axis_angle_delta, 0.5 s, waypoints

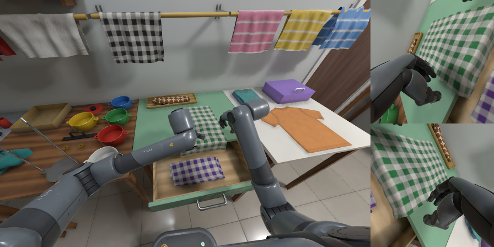R 552 -273 844, 7 -25 -96, 88 46 -6, 33, tips 17 22 124, 26 71 124, 6 72 124, -13 40 67. L 533 -20 844, 6 27 -96, -95 32 3, 34, tips 17 -22 124, 26 -72 124, 6 -72 124, -13 -40 67. Base. Head -6 45. Camera 131 -8 1320, 71 -7 -70, -10 -100 0

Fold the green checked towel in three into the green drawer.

right position: 2.5 2.0 -1.3; rotation: 0.57 0.05 -0.82 28.1; gripper: 3.3; thumb: 0.0 0.0 0.0; index: 0.0 0.0 0.0; middle: 0.0 0.0 0.0; ring: 0.0 0.0 0.0
left position: 2.0 -1.5 -1.6; rotation: -0.56 0.02 0.83 29.0; gripper: 3.3; thumb: 0.0 0.0 0.0; index: 0.0 0.0 0.0; middle: 0.0 0.0 0.0; ring: 0.0 0.0 0.0
